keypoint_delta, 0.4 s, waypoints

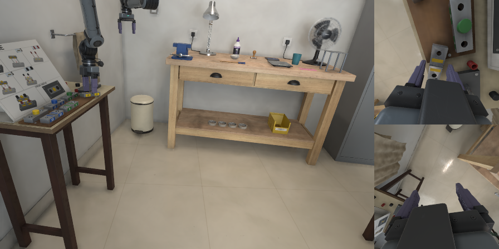R -428 140 1822, 0 100 0, 78 0 63, 94. L -485 390 1190, -1 99 -14, -85 7 52, 54. Base. Camera 1210, 3 42 91, 100 -7 0

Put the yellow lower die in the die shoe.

R500500500 L499518497501499501500499499 B500500500
